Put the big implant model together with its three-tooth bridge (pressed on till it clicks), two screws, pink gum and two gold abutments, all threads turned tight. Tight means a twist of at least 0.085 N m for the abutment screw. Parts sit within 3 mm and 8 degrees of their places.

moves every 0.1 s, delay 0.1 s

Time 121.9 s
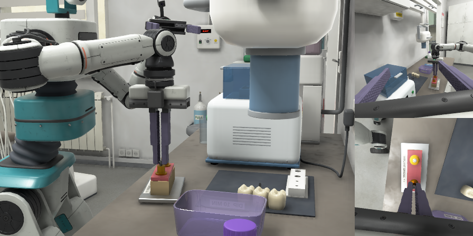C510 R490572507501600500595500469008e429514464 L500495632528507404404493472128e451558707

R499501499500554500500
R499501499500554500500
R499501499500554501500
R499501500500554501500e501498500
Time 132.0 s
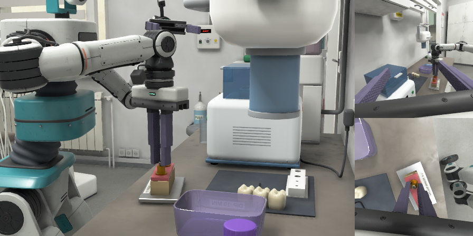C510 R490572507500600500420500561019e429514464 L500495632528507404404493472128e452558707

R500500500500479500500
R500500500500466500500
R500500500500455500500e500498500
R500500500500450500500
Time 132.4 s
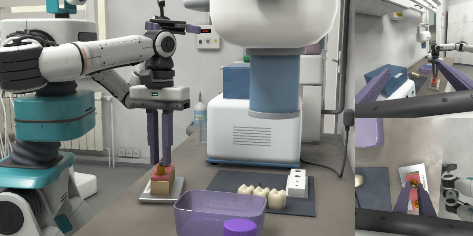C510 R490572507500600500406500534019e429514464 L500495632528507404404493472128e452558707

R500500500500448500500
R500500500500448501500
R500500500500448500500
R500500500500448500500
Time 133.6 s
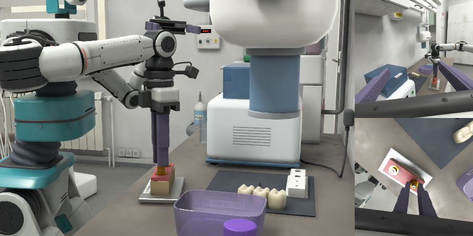C510 R490572507500600500545500411019e429514464 L500495632528507404404493472128e452558707

R500500500500448500500e500497500
R500500500500448500500
R500500500500448500500
R500500500500448501500
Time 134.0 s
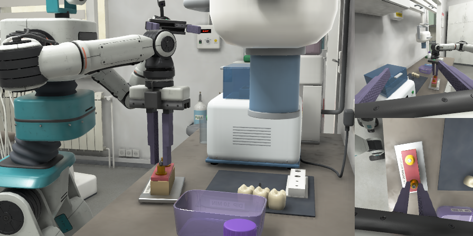C510 R490572507501600500596499471019e428513464 L500495632528507404404493472128e451558707

R500500500500448501500
R500500500500448500500
R500500500500448500500
R500500500500448500500
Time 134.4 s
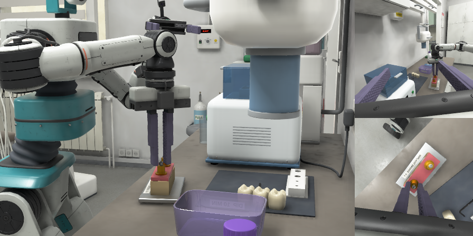C510 R490572507500600500588500548019e429514464 L500495632528507404404493472128e451558707

R500500500500448500500e499497499
R500500500500451500500
R500500500500458500500
R500500500500470500500
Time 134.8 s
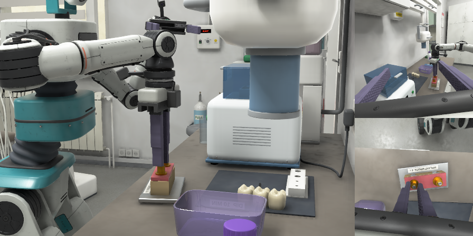C510 R490572507500600500528500596019e429513464 L500495632528507404404493472128e452558707

R500500500500486500500
hold
hold
R500500500500500500481
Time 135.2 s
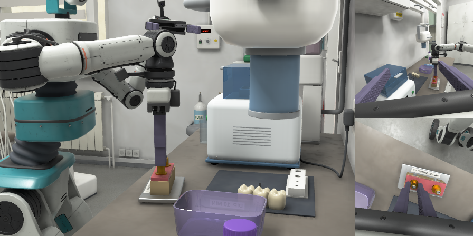C510 R490572507500600500501500600019e428514464 L500495632528507404404493472128e452558707

hold
hold
hold
hold
hold
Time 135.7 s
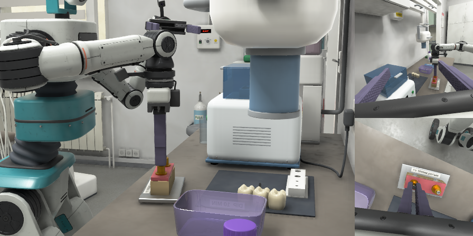C510 R490572507500600500501500600009e429514464 L500495632528507404404493472128e452558707

R500500500500507500500
R500500500500521500500
R500500500500534500500
R500500500500544500500
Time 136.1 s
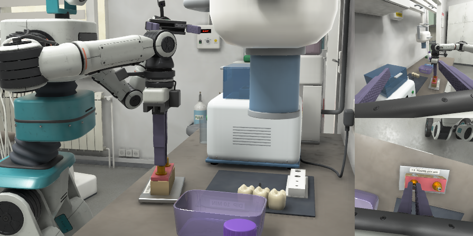C510 R490572507500600500523500597009e429514464 L500495632528507404404493472128e452558707

R500500500500550500500
R500500499500552500500e500497500
R500500499500552500500
R500500499500552500500
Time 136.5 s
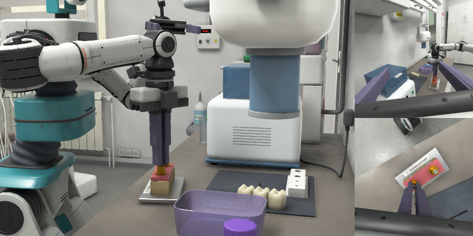C510 R490572507500600500584500555009e429514464 L500495632528507404404493472128e452558707

R500500499500553500500
R500500499500553500500
R500500499500552500500
R500500499500552500500
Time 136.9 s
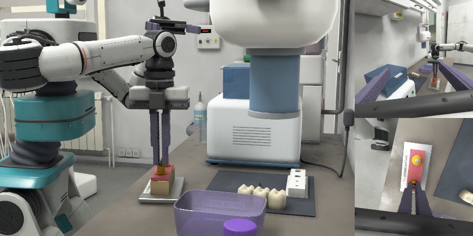C510 R490572507500600500597500478009e429514464 L500495632528507404404493472128e451558707

R500500499500552500500
R499500499500552500500e500497500
R499500499500552500500
R499500500500552500500
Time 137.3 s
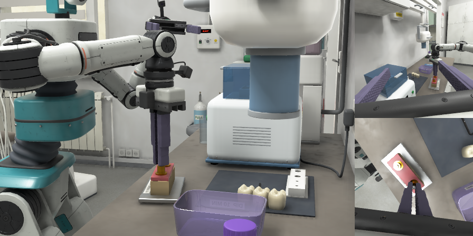C510 R490572507501600500552500415009e428514464 L500495632528507404404493472128e452558707

R499500500500553501500
R499500500500553501500
R499500500500552500500
R499500500500552500500
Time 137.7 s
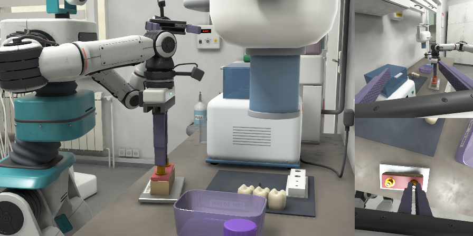C510 R490572507500600500474500403009e429514464 L501495632528507404404493472128e452558707

R499500500500552500500e502497501
R499500500500552501500
R499500500500552501500
R499500500500552500500
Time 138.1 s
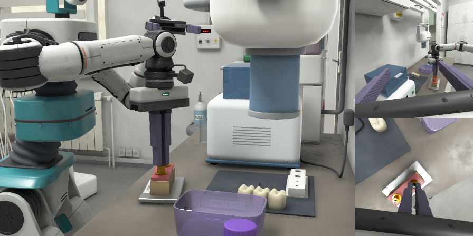C510 R490572507500600500413500451009e428513464 L500495632528507404404493472128e452558707

R499500500500552500500
R500500500500552500500
R500500500500549500500
R500500500500542500500
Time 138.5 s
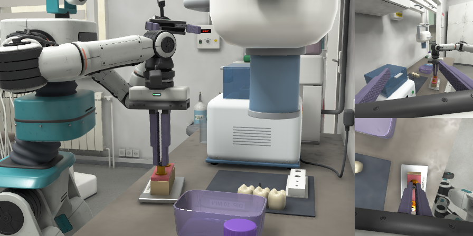C510 R490572507501600500404501528009e428514464 L500495632528507404404493472128e452558707

R500500500500530500500e499497499
R500500500500514500500
hold
hold
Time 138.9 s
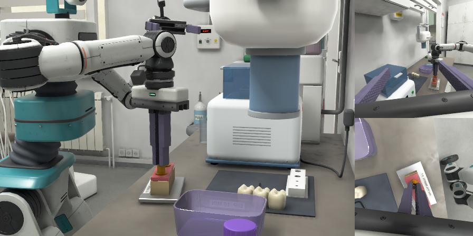C510 R490573507500600500420501560009e428513464 L500495632528507404404493472128e452558707

R500500500500500500511
hold
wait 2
R500500500500498500500
R500500500500487500500
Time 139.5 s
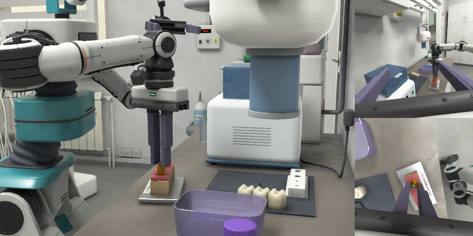C510 R490573507500600500420501560020e428513464 L500495632528507404404493472128e452558707

R500500500500472500500
R500500500500460500500
R500500500500452500500
R500500500500448500500
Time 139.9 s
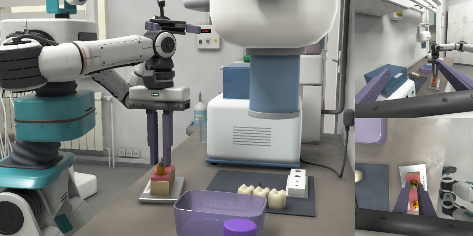C510 R490573507501600500403501526020e428514464 L500495632528507404404493472128e452558707

R500500500500448500500
R500500500500448500500
R500500500500448500500e502497501
R500500500500448500500
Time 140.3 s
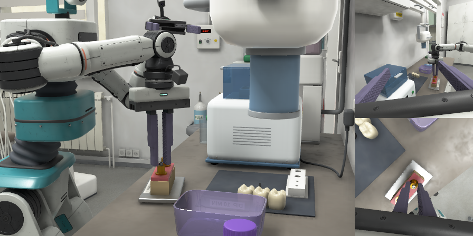C510 R490573507500600500414500449020e428514464 L500495632528507404404493472128e452558707

R500500500500448500500
R500500500500448500500
R500500500500448500500
R500500500500448500500
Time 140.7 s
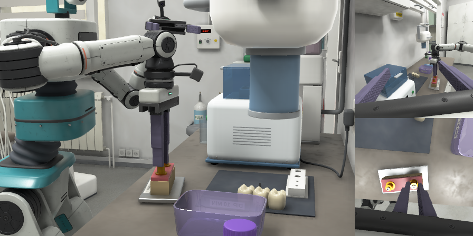C510 R490572507500600500477500403020e429514464 L500495632528507404404493472128e451558707

R500500500500447500500
R500500500500447500500
R500500500500448500500e499497499
R500500500500448500500
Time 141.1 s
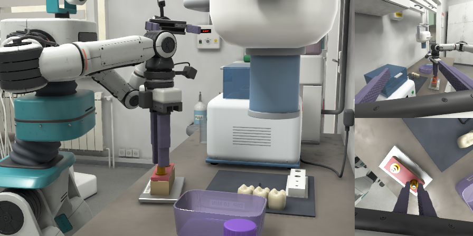C510 R490573507500600500554500416020e429514464 L500495632528507404404493472128e451558707

R500499500500448500500
R500500500500448500500
R500500500500448500500
R500500500500448500500
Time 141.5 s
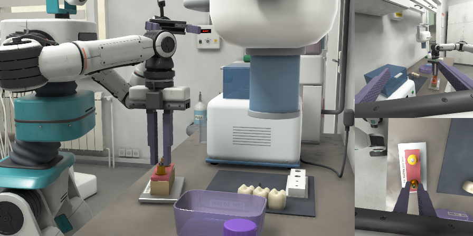C510 R490572507500600500598500480020e428514464 L500495632528507404404493472128e452558707

R500500500500448500500
R500500500500448500500
R500500500500448500500e502497501
R500500500500448500500
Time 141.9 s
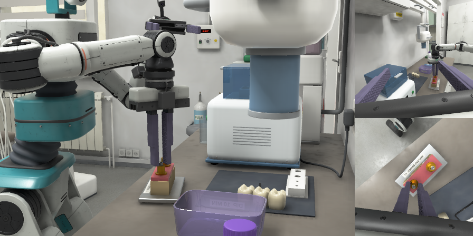C510 R490572507501600500582499557020e428514464 L500495632528507404404493472128e452558707

R500500500500449500500
R500500500499454500500
R500500500499463500500
R500500500500478500500
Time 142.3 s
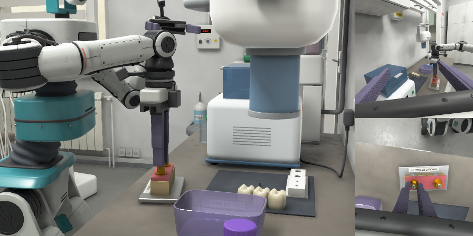C510 R490572507501600500520500598020e428514464 L500495632528507404404493472128e451558707

hold
R500500500500499500500
R500500500500500500481
hold
hold
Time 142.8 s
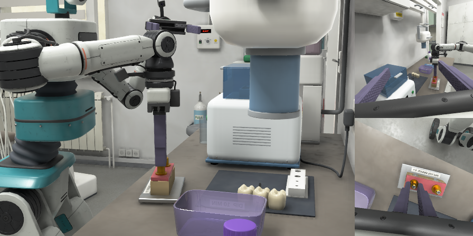C510 R490572507501600500501500600020e428514464 L500495632528507404404493472128e452558707

hold
hold
hold
R500501500500502500500
